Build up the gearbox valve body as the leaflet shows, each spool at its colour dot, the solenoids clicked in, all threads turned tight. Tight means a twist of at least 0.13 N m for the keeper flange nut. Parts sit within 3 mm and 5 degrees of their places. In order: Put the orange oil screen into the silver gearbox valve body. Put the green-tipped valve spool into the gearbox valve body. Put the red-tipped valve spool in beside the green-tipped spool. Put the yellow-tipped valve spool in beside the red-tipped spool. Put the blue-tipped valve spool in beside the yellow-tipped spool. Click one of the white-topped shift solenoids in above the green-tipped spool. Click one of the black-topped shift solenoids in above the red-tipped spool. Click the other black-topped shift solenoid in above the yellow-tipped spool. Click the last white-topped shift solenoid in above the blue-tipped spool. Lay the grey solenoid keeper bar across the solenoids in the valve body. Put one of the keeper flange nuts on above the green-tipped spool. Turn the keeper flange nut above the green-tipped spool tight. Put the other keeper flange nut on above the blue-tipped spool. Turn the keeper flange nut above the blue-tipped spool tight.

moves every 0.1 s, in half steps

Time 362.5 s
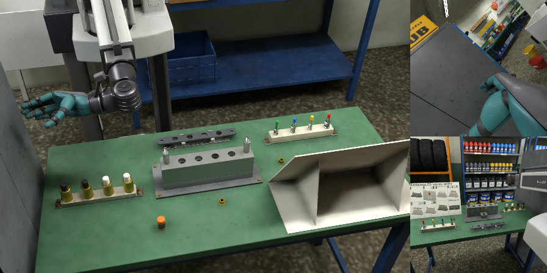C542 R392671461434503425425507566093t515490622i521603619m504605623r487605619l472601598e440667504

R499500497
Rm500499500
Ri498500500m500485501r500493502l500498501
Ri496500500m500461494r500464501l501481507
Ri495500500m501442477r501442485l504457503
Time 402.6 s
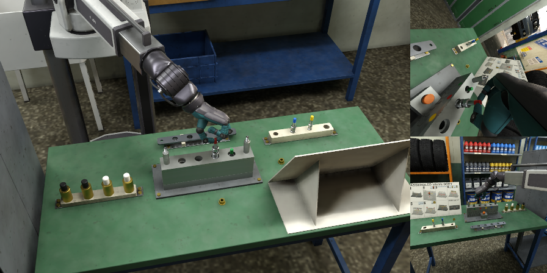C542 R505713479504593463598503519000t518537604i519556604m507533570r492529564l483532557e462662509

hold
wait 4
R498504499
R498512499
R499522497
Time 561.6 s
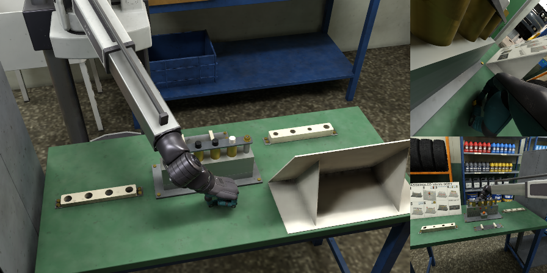C542 R509751456500600500594500533001t517532604i519559604m507536587r491532578l482533570e473695464

Rt501504497i501496497m500498496r500499496l501499496
Rl502499496
Rt500505498i501494497m500498496r500499496l502499496
Rm500498496r500499496l502500496
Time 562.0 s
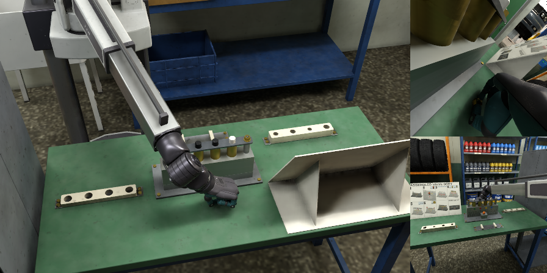C542 R509751456500600500594500533000t518534604i519559604m507534583r492531575l483531566e473695464

Rm500498496r500499496l501499496
Rt500503498m500499496r500499496l501499496
Rm500499496r500499496l500499496
Rm500499496r500499496
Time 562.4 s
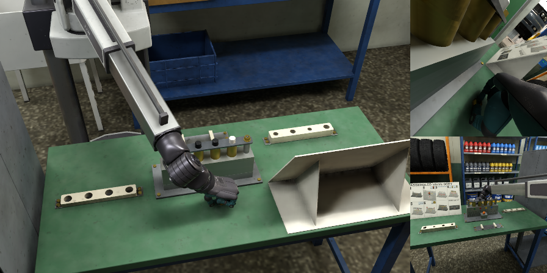C542 R509751456500600500594500533000t518534604i519560604m507532578r492529570l484530560e473695464

R498492499m500499496r500499496l500500498
R498478499m500499496r500499496l500501498
R496454500500502500500
R488432498500508500500m500500497r500500496l500501499
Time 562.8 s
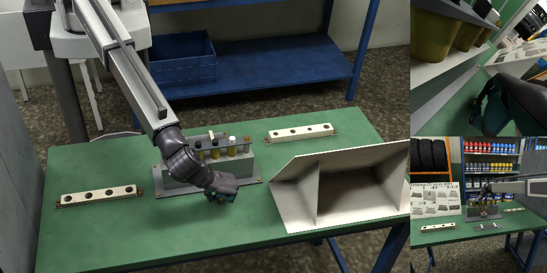C542 R509744456500600500595500531000t518534604i519559604m507531573r492528566l483531557e473690465

R468410497500516500500
R448396496501524498500
R430402504501532498500m500501498r500501498
R420418515500540500500
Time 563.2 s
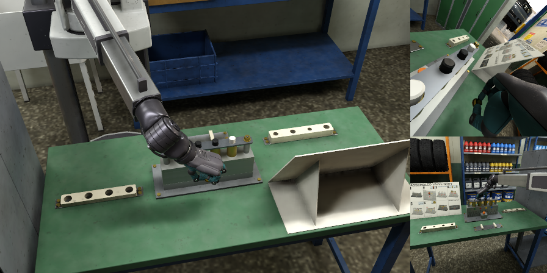C542 R497724456500600500599500511000t518534604i519560604m507532571r492529565l483531557e462672470

R421434527500544500500
R427446537500544500500
R427454541500544500500
R430458545500542500500
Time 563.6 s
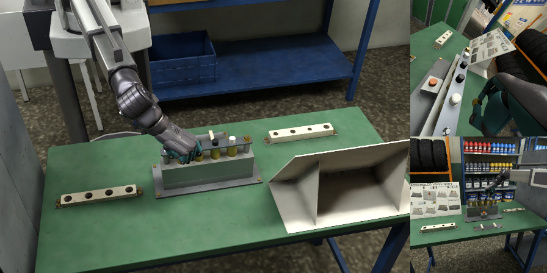C542 R481712464500600500598499478000t518534604i519560604m507533570r492529564l483531557e445661487

R429466546502540501500
R435478543502534501500
R452498532500524500500
R470514518500514500500
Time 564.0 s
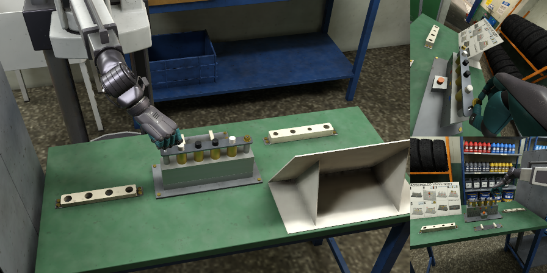C542 R469709473501600500590499457000t518534604i519560604m507533570r492529564l483531557e434657504

R486514506
hold
hold
hold
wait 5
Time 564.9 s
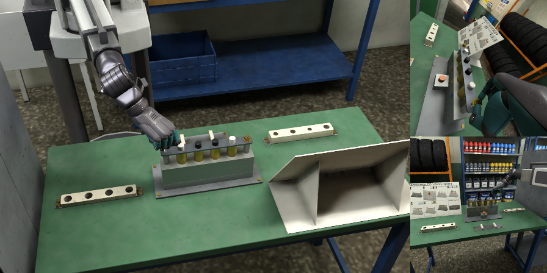C542 R468711473500600500590500456000t518534604i519560604m507533570r492529564l483531557e433659505

R499500497t499503497
hold
R501500498
R501502498
